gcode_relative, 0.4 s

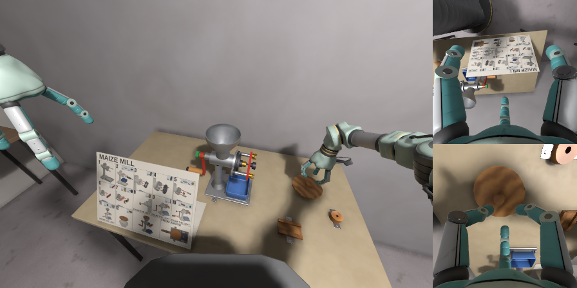R 578 -433 884, 0 0 -100, -71 70 1, 44, tips 0 -30 146, 26 15 146, -26 15 147. L 358 336 1270, 0 0 -100, -18 98 0, 142, tips 0 82 146, 70 -41 147, -71 -41 146. Base. Camera 111 1 1469, 76 1 -65, 1 -100 0

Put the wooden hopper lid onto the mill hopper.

T1 G91 G1 X5.1 Y-6.9 Z-7.6 A0.0 B0.0 C0.0 S44.6
